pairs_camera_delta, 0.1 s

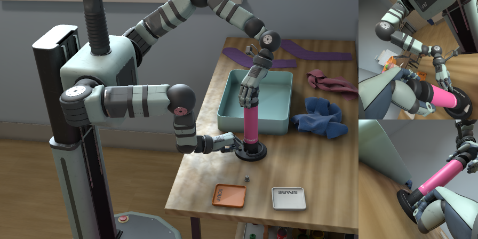R 208 107 1909, 68 54 50, 71 -66 -25, 0, tips 18 37 67, 14 43 105, 5 36 63, -8 34 56. L 234 -66 1807, 7 84 54, 66 -45 60, 60, tips 12 -2 104, 18 -75 105, 4 -76 105, -11 -76 103. Base. Camera 1158, -7 -84 -54

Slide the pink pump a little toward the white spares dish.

R: position x=-1 y=+5 z=+3 rotation rx=-0.3 ry=-0.5 rz=+0.4 thumb thumb_x=+0 thumb_y=+0 thumb_z=+0 index index_x=+0 index_y=-2 index_z=-2 middle middle_x=+0 middle_y=+0 middle_z=+0 ring ring_x=+0 ring_y=+0 ring_z=+0 | L: position x=+1 y=+0 z=-1 rotation rx=-2.0 ry=-22.7 rz=-14.6 grip=-1 thumb thumb_x=+0 thumb_y=-1 thumb_z=+0 index index_x=+0 index_y=+0 index_z=+0 middle middle_x=+0 middle_y=+0 middle_z=+0 ring ring_x=+1 ring_y=+0 ring_z=+0 | base forward=+0 left=+0 turn_left=+0.0
